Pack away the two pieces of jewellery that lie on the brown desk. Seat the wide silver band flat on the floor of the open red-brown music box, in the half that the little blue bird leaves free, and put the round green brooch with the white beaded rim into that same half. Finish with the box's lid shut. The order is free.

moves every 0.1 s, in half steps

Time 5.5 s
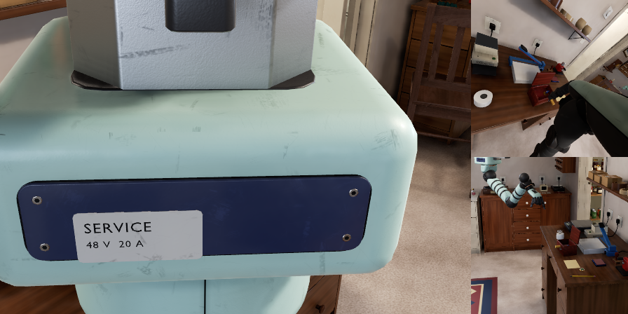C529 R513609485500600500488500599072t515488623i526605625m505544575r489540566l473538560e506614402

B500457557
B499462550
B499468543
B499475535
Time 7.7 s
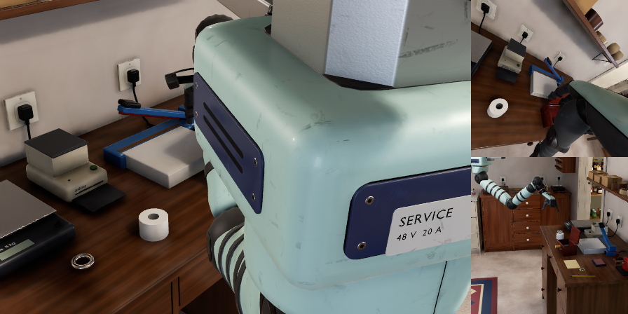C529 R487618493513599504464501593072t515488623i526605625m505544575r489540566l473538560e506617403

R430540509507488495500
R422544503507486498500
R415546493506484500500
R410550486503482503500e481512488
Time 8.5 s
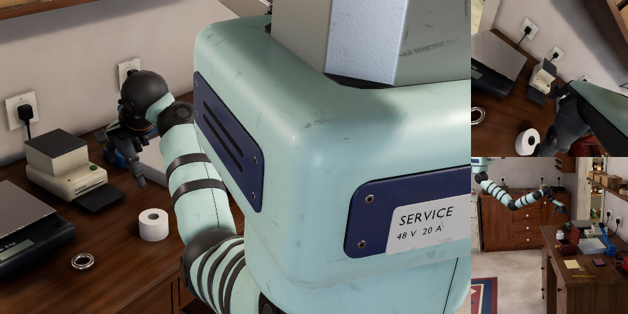C529 R450639487509599511442496581072t515488623i526605625m505544575r489540566l473538560e498623397

R430548453492480509500
R439542451492482509500
R448538453490484508500
R460532458489486506500
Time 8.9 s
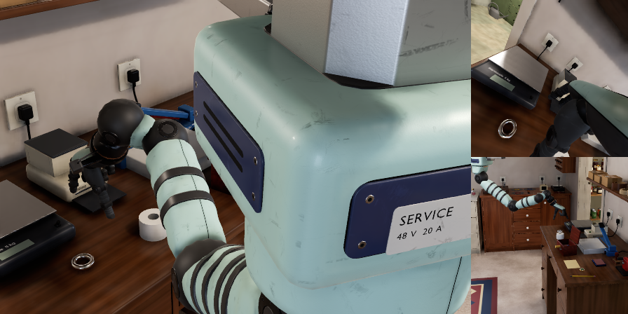C529 R436649475502600506431497572072t515488623i526605625m505544575r489540566l473538560e495624395

R471524466492490506500
R479518476494494503500
R489512485496496502500
R496502496
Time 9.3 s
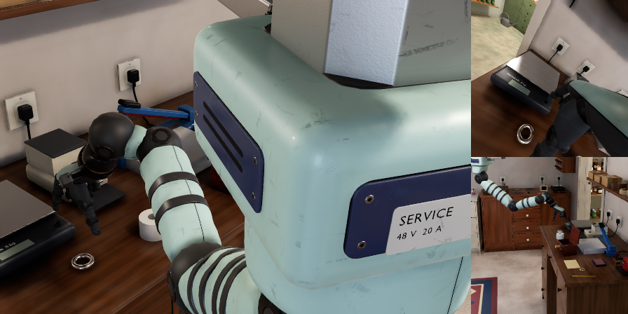C529 R431653469499600501427498568072t515488623i526605625m505544575r489540566l473538560e494625394

hold
hold
R500514500t500503501i500497501
R501530499t500506501i499494501
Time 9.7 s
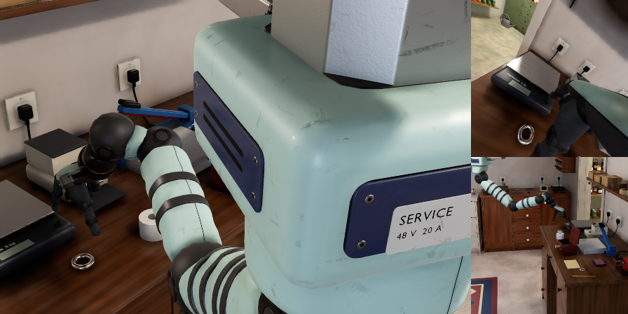C529 R431654470499600501427498568071t515488623i526604625m505544575r489540566l473538560e494625394

R501536499t500509501i499491501
R501534501t500510500i499490500
R501536499t500510500i499490500
R500536497t500510500i499490500
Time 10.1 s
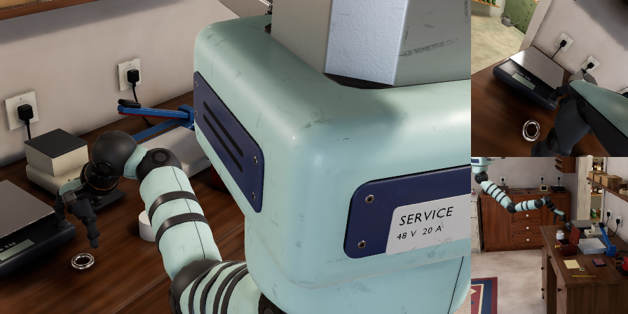C529 R431663469499600501427498568052t515501624i525591626m505544575r489540566l473538560e495630390

R500534500t500506500i500496500
R500532500t500505500i500496500
R501532499t500508500i500494500m500500499r500500499l500500499
R501532499t500501500i500499500r500500499l500500499
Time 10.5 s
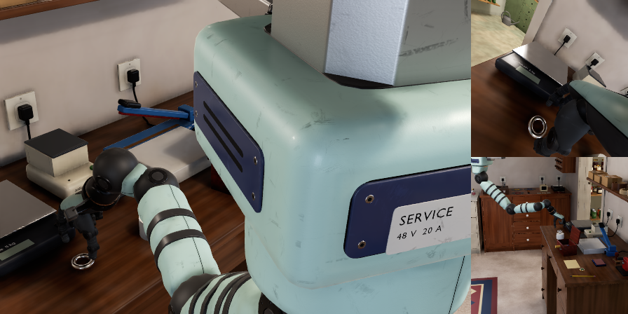C529 R431670469499600501427498568040t515509624i524584626m505544574r489540566l473538560e495633387

R501530501t500502500i500498500
R500530500t500498500i500501500r500500501l500500501
R500524500
R500516500
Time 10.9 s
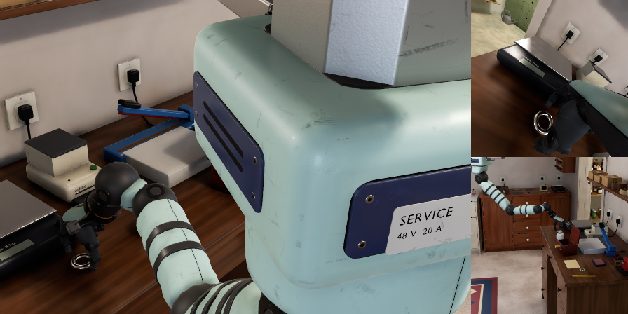C529 R431676469499600501427499568039t515510624i524583626m505544574r489540566l473537559e495635385

R500514500
R499514499
R499510499
hold
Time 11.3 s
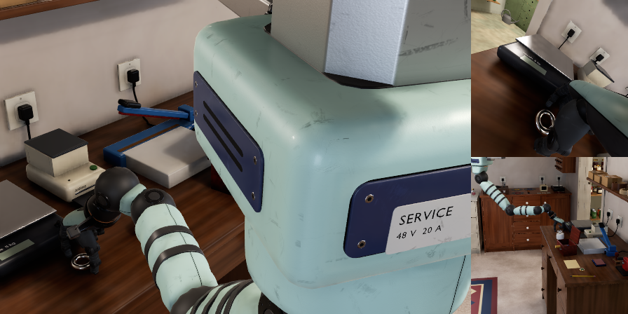C529 R431678469499600501427498568041t515508624i524583626m505544574r489540567l473538560e495636385

hold
R503504503t500502500i500499500
R503504506t500505500i500496500
hold
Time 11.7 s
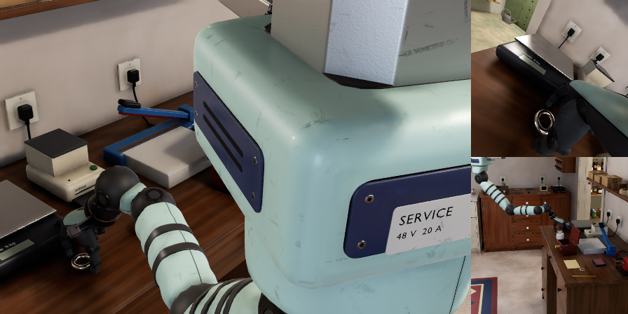C529 R431679470499600501427499568040t516508624i524581626m505544574r489540567l473538560e495635385

Ri499495500
Ri499495500
Ri499495500
Rt499505500i499494499
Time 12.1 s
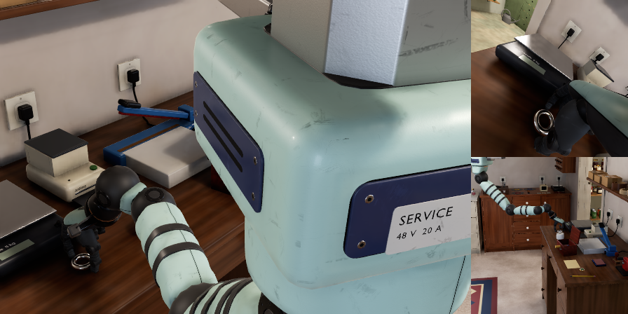C529 R431678470499600501427499568036t515509624i523576626m505544574r489540567l473538560e495635385

Ri499494499
Ri500495500
Rt500505500i500496500
Rt500506500i500496500
Rt500503500i500499500
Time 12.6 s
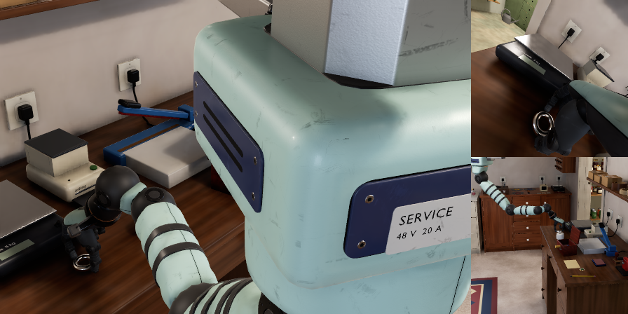C529 R431678470499600501427499568032t515510624i523570625m505544574r489540567l473538560e495635385

Rt500507500i500496499r500500499l500500499
R500502500t500512499i499492498m500500497r500500497l500500497
Rt500514499i499490498
Rm500500497r500500497l500500497
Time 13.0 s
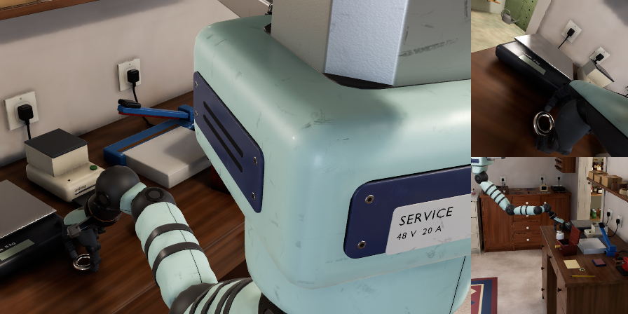C529 R431678470499600501427499568029t514512624i522569625m505544571r489540564l473538557e495635385

Rt501514499i499489498m500500497r500500497l500500498
Rt502514499i499489497m500500497r500500497l500500498
Rm500500497r500500497l500500498
hold
Rm500500497r500501497l500501498
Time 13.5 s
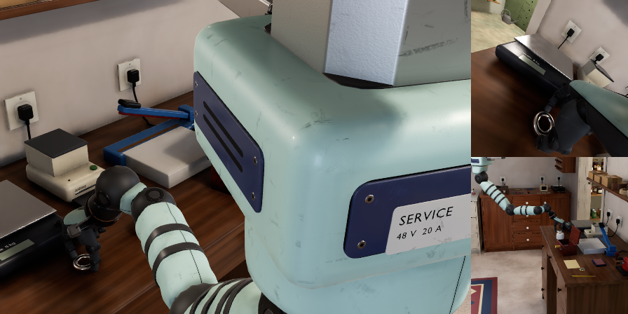C529 R431678470499600501427498568029t514512624i522568625m505544567r489540560l473538554e495635385

R500500500
R501490501m500500497r500501498l500501498
R500474500500498500500
R500452500500492500500m500501498r500501499l500501499
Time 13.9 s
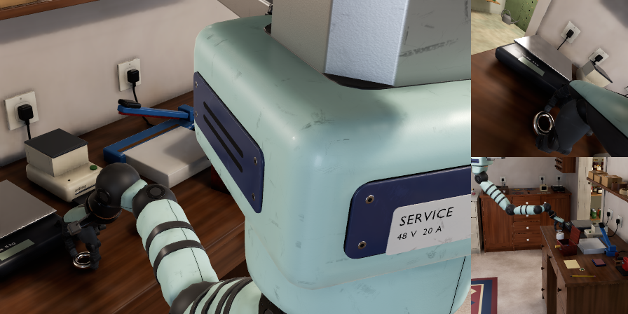C529 R431676470499600501427499568029t514513624i522569625m505544564r488541557l473539552e495634386

R500434500500486500500
R500420500500482500500
R499416499500482500500
R500432500500484500500
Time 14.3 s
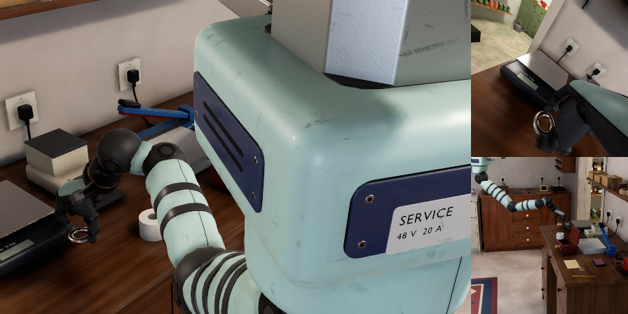C529 R431659470499600502419498559029t514513624i522569625m505545563r488542556l472539552e496625395

R501456499497486500500
R498486493497488500500
R495506493500492500500
R498512493499496501500
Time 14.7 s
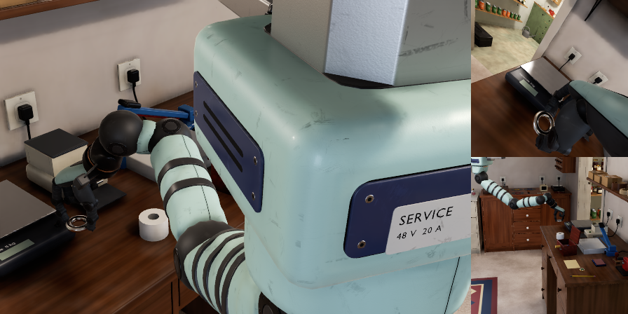C529 R430655469499600501414498551029t514513624i522569625m505545563r488542556l472539552e496620399

hold
Rt504513499i499488497r500501499l500501499
hold
hold
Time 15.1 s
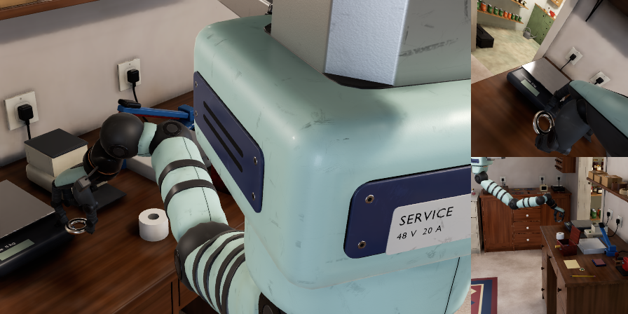C529 R430655468498600501414498551029t516512624i522569625m505545563r488543556l472540551e496620399

B501497501
B501493503
Rt501513498 B502487505
B503481507
